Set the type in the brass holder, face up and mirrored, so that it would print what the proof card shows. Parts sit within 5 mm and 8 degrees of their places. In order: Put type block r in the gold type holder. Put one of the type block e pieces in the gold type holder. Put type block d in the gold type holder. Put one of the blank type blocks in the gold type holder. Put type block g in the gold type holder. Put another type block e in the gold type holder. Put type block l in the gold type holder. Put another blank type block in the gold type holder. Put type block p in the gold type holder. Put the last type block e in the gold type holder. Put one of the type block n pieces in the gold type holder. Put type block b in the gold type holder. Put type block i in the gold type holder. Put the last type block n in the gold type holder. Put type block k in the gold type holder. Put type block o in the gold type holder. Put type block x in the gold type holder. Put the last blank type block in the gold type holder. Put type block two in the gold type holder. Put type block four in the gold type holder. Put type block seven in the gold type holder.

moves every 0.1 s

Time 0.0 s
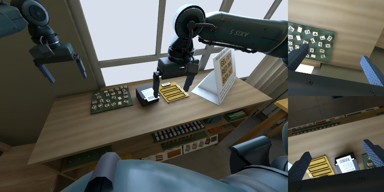C543 R525565325499600500404500473110e599522312 L424563344500600500404500473110e394520276 E484543

hold
B501501505
B505505516
B511510532
B516515547
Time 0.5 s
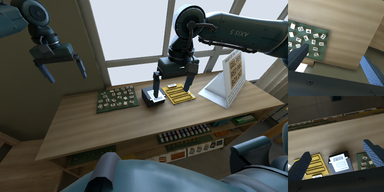C544 R520569320499600500404499473110e596527305 L419567338500600500404500472110e391524271 E484543

B519518559
B521521567
B522522571
B521522571
B520521566
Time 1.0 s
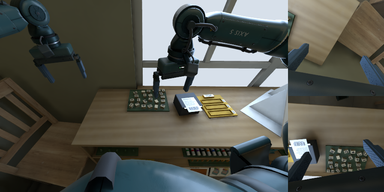C543 R520562327499600500405500470110e598519313 L418559341500600500405500469110e393517274 E484543

B518518557
B514514545
B509509531
B504504515
hold
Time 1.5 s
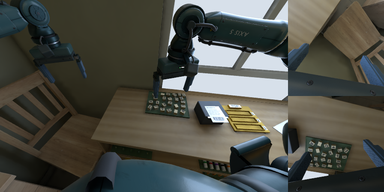C543 R527565325500600500404500472110e601523313 L426563342501600500404501472110e396520274 E484543

hold
hold
hold
E499500
E486501
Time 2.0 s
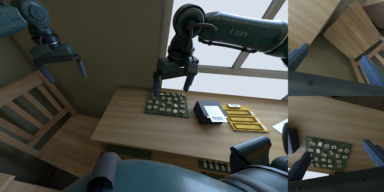C543 R527565325499600500404500472110e601523313 L425563342500600500404500472110e396520274 E484543

E458502
E425503
E400504
E393505
E407505
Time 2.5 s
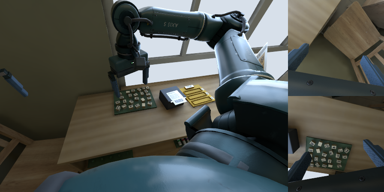C545 R489566325499600500420500440110e562523340 L388564306500600500420500440110e384521232 E460545

E438503
hold
hold
hold
hold
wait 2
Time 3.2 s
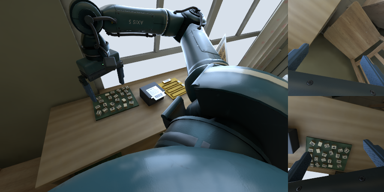C544 R468561323499600500435500424110e536518354 L373559281500600500436500423110e386516208 E450545

R502506506500504500460
R505513513500510500460
R508525522500516500460
R511536529500522500460
R512545534500526500460
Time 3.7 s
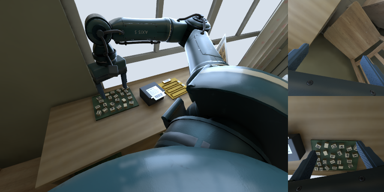C544 R470571332499600500420499440079e542524354 L373559281500600500436500423110e386516208 E450545

R514550538500529500460
R514554539500530500460
R514556539501529500500e516515497
R513553536501526500500
R511546531501523500500
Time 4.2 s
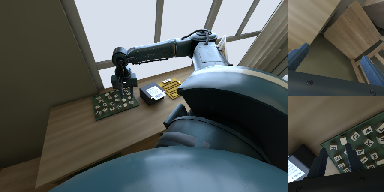C544 R477599352500600500401500488034e552534353 L373559281500600500436500423110e386516208 E450545

R508535522500517500500
R505524514500511500500
R502512507
hold
R500500500501500500500
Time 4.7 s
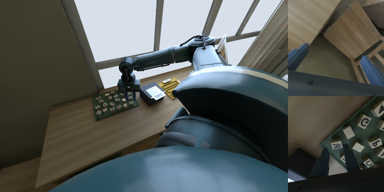C544 R480611359500600500400500506030e553537353 L373559281500600500436500423110e386516208 E450545

hold
R500499500
hold
hold
R499505501499500501500
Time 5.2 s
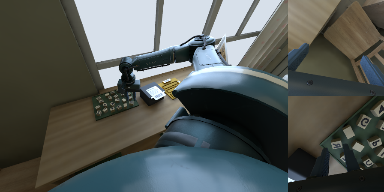C544 R480610359500600501400500506030e553537353 L373559281500600500436500423110e386516208 E450545

R498509502
R499512502
R499512501
R500512500
R500511500
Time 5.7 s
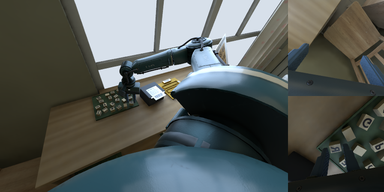C544 R479616360499600500400499506030e551539353 L373559281500600500436500423110e386516208 E450545

R500508500
R500505500
R500503500
hold
hold
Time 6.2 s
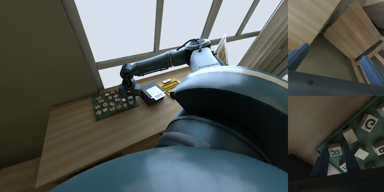C544 R479619360499600500400499506030e551540354 L373559281500600500436500423110e386516208 E450545

R500499500500500500470
hold
hold
hold
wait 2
R500496500
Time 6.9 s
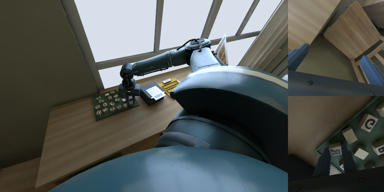C544 R479619360499600500400499506023e551539354 L373559281500600500436500423110e386516208 E450545

R500490500
R500484500
R500481500500501500500
R502476502500504500500
R507471504500507500500
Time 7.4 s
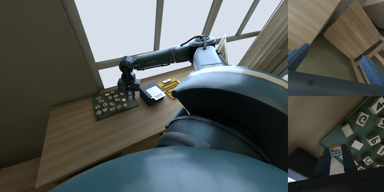C544 R480608360499600500401499510023e553537353 L373559281500600500436500423110e386516208 E450545

R517465508500510500500
R528463514500513500500
R540467520500515499500
R549474524499516499500
R555483526500516499500
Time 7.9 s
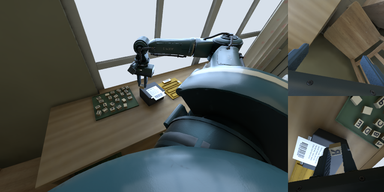C544 R500592370499600500406499535023e569534347 L373559281500600500436500423110e386516208 E450545

R557492527500516500500
R557500528500516500500
R557506528500517499500
R556511528500517499500e521504482
R555515527500516499500e517506484 Le500500500
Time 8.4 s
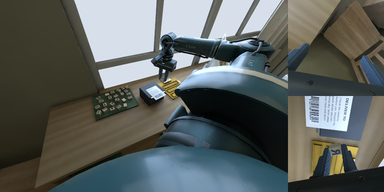C544 R530594385499600499421500562023e585535336 L373559281500600500436500423110e386516208 E450545

R555520526500516499500
R553522526501516500500
R551523524500515500500
R546522522500514500500
R538520518501512499500
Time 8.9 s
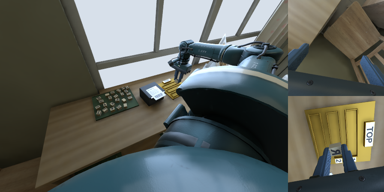C544 R557606398499600499442500581023e589537332 L373559281500600500436500423110e386516208 E450545

R531516515501510499500
R522511511500507499500
R514507507500504500500
R506504503
hold
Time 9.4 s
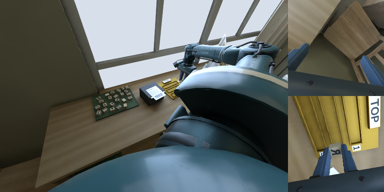C544 R565610402499600500449500586023e588536333 L373559281500600500436500423110e386516208 E450545

hold
R500502502
R500506504501500501500
R500508503
R501509501
R501512500
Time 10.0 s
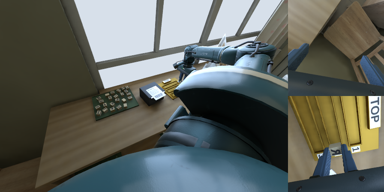C544 R565613403498600500449499586023e587536334 L373559281500600500436500423110e386516208 E450545

R501513501
R501511501
R500508500
hold
hold
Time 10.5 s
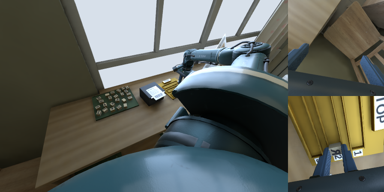C544 R565618403498600501449499586023e585536335 L373559281500600500436500423110e386516208 E450545

hold
hold
R500501500500500500510
R500501500500500500507
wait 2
R500498500
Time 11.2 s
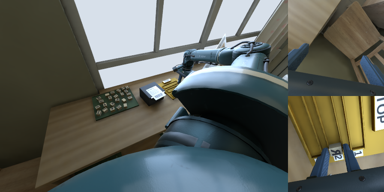C544 R565618403498600501449499586030e585536335 L373559281500600500436500423110e386516208 E450545

R500493500
R499487500
R492481497500495500500
R482478493500489500500
R468477488500484500500e503502496
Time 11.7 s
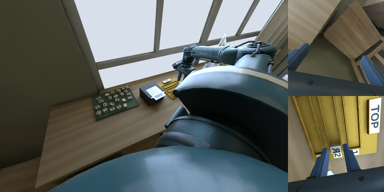C544 R562611402498600501442498582030e588536333 L373559281500600500436500423110e386516208 E450545

R457477484499481500500e500503499
R448478481499478500500
R443480479500476500500
R441482477500475500500
R440484477500475500500
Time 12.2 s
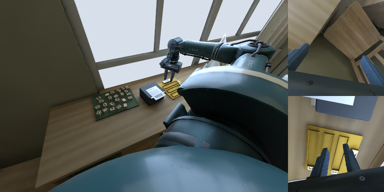C544 R534599391499600500415499552030e585536336 L373559281500600500436500423110e386516208 E450545

R440486478500475500500
R440488477499475500500
R439490477499475500500
R439494477500475500500
R439500477500475500500e460493522 Le500500500
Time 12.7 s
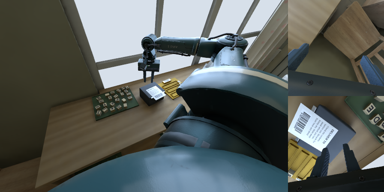C544 R505593380500600500401500512030e570534346 L373559281500600500436500423110e386516208 E450545

R441508478500475500500
R449520481500476500500
R460532484500479501500
R475536490500482501500
R487534495500485501500
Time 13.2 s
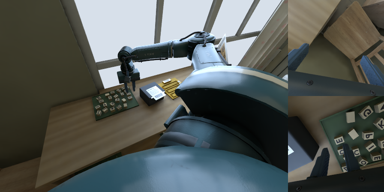C544 R478605369500600500406500467030e550535354 L373559281500600500436500423110e386516208 E450545

R496527499500490500500
R499518500500494500500
R500508500
R500502500500499501500
hold
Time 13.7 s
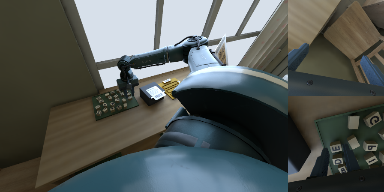C544 R477613369500600500410500457030e548538354 L373559281500600500436500423110e386516208 E450545

hold
R501504500
R501507500
R501511500
R500512500
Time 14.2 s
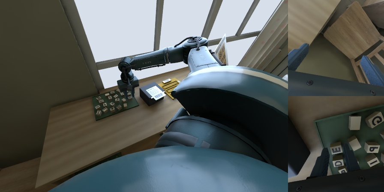C544 R477615369499600500410499457030e548539354 L373559281500600500436500423110e386516208 E450545

R500510500
R500506500
hold
hold
R500500500500499500470
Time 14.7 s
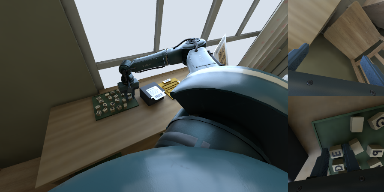C544 R477619369499600500410500457030e547540354 L373559281500600500436500423110e386516208 E450545

hold
hold
hold
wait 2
R500495500
R500490500
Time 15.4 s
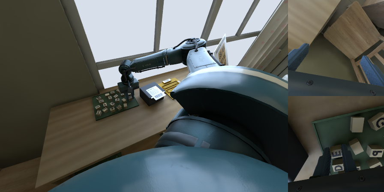C544 R477618369499600500410500456023e547539354 L373559281500600500436500423110e386516208 E450545

R500484500e502493500
R500480500500501500500e503490500
R501474501500506500500
R506468503500512499500
R516460506500518500500
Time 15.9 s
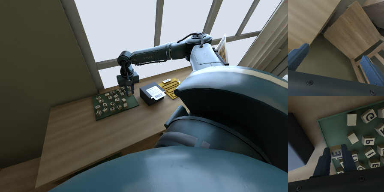C544 R478606369500600500407500464023e550535354 L373559281500600500436500423110e386516208 E450545

R529457511500523500500
R544463517500526500500
R556475521499528499500
R563489523499529500500
R566500524500529500500
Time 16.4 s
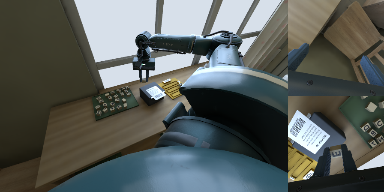C544 R502590379499600500401499511023e571533346 L373559281500600500436500423110e386516208 E450545

R566510524500528499500
R565516524500528499500
R563521523500528500500
R562524522501528500500
R557525521501527500500e514504486
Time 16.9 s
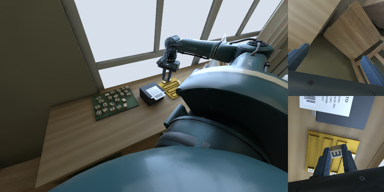C544 R537599391499600500420499560023e586536335 L373559281500600500436500423110e386516208 E450545

R552525519500525499500e509505491 Le500500500
R543522516500521499500
R535518513501516500500
R525514509501512500500
R516508506500508500500
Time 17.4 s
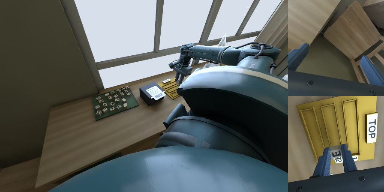C544 R557609399499600500444499583023e589537332 L373559281500600500436500423110e386516208 E450545

R507503503
R502501501
hold
hold
R499503499
R499507499
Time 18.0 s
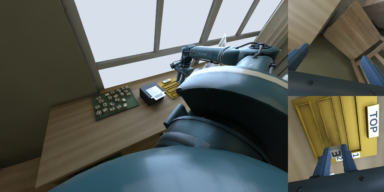C544 R560611400499600500448499586023e588537333 L373559281500600500436500423110e386516208 E450545

R500510499
R501511500
R502511501
R502510502
R501508501
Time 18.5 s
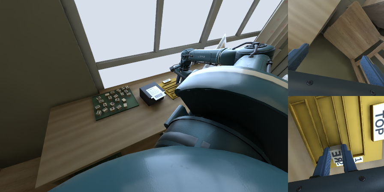C544 R560617400499600500448499586023e587537334 L373559281500600500436500423110e386516208 E450545

R500506500
hold
hold
R500501500500501501500
hold
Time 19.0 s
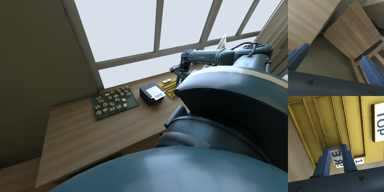C544 R560618401499600500449499586023e587537334 L373559281500600500436500423110e386516208 E450545

hold
R500501500500500500510
R500501500500500500507
hold
hold
R500499500
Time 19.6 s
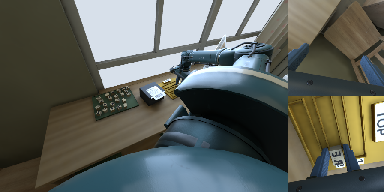C544 R560618400498600501449499586030e587537334 L373559281500600500436500423110e386516208 E450545

R500493500
R499486500500499500500
R492481498500495500500
R483478496500489500500
R469476492500484500500
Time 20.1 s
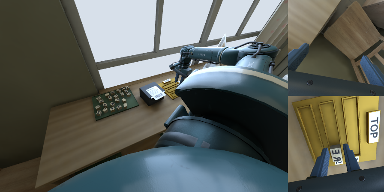C544 R557611400498600500442498582030e588537333 L373559281500600500436500423110e386516208 E450545

R458476489500481500500
R449477488500478499500
R444478487500476499500
R441480485500475500500
R441482484499476500500
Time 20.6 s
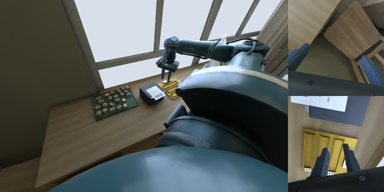C544 R530598392499600501414499552030e582536338 L373559281500600500436500423110e386516208 E450545

R441485485499476500500
R440487485500475500500
R439491485500476500500e465492521 Le500500500
R439495484500476500500e459490521
R440501485500476500500
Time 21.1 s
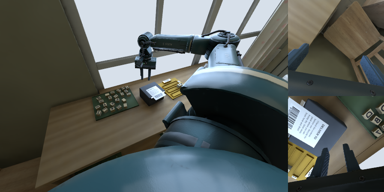C544 R498592384500600500400500509030e564532349 L373559281500600500436500423110e386516208 E450545

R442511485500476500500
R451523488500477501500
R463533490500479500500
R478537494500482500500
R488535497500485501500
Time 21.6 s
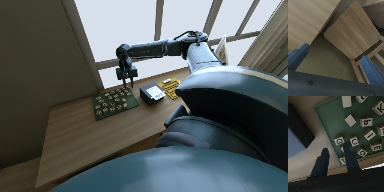C544 R475605378501600500405501469030e545535355 L373559281500600500436500423110e386516208 E450545

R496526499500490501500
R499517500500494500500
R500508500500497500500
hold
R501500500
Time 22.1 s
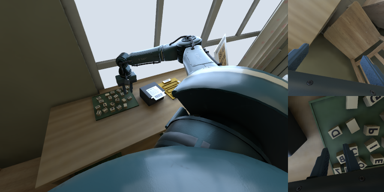C544 R474613377500600500409500459030e542538355 L373559281500600500436500423110e386516208 E450545

hold
hold
hold
R502498493500493500500
R504497485500485500500
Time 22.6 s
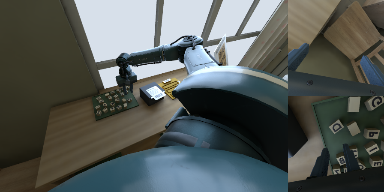C544 R474613375500600500412500453030e543538355 L373559281500600500436500423110e386516208 E450545

R505498478500478501500
R506500475500474501500e512497498
R506502478500478500500e507496499
R504502485500485500500
R502502492499492500500
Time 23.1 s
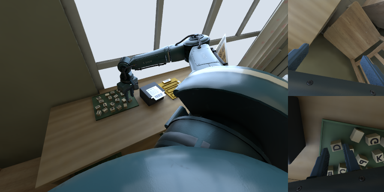C544 R477613365499600501434500424030e548536354 L373559281500600500436500423110e386516208 E450545

hold
R500500500
hold
hold
R500503500
R500507500
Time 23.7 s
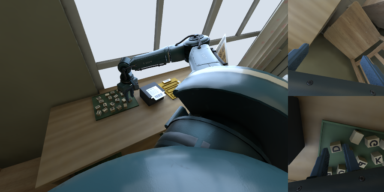C544 R477614365499600500435499424030e548537354 L373559281500600500436500423110e386516208 E450545

R500511500500500499500
R500512500
R500510500
R501506500
hold
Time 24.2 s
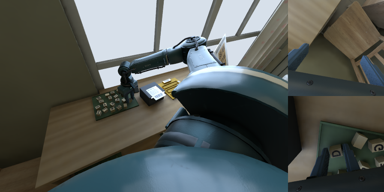C544 R477619365500600500435500424030e547538354 L373559281500600500436500423110e386516208 E450545

hold
R500500500500500500470
hold
hold
hold
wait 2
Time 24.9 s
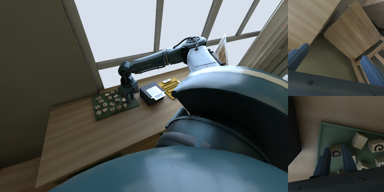C544 R477619365500600500435500424023e547538354 L373559281500600500436500423110e386516208 E450545

R500495501
R500490501
R500485500
R500481500500501500500
R502474501500507500500
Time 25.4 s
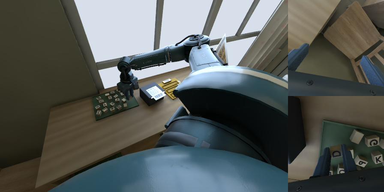C544 R477612365500600500434500425023e548537354 L373559281500600500436500423110e386516208 E450545

R507469503500515500500
R518463507500523500500
R530460512500529500500
R544464518500533500500
R554473522499536500500
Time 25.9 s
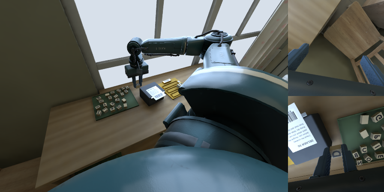C544 R493593372499600500406499466023e562533350 L373559281500600500436500423110e386516208 E450545

R560484524499537499500
R562495525500536499500
R562504525501536499500
R562512525500537500500
R560520525500537500500
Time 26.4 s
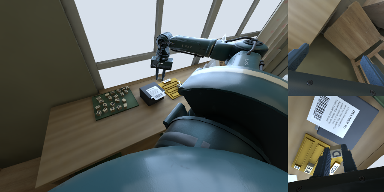C544 R525593385498600499406499533023e582535338 L373559281500600500436500423110e386516208 E450545

R558525524500536500500e518506482
R553528521501533499500e512506486
R547528519501531499500e509504490
R539525516501526500500
R532521513501521500500
